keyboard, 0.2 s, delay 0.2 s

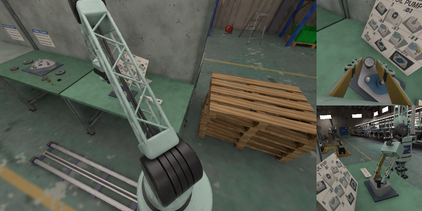R -411 738 1042, -4 74 67, 100 0 6, 57. Base. Camera 859, 0 72 70, 100 0 0

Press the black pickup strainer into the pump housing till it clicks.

> d1 r23 s6
